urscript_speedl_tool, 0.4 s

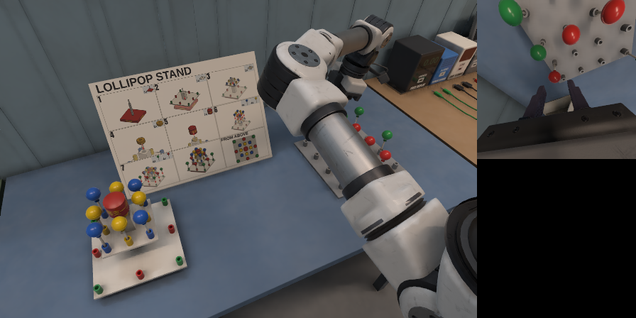R 249 516 687, -28 96 -4, 15 1 -99, 43. Base. Camera 636, -1 72 70, 100 2 0

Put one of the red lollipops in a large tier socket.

speedl(in_tool([0.013, 0.002, 0.045, -0.01, 0.01, 0.00]), a=5)
rq_move(163)
set_base([0.000, 0.000, 0.000])
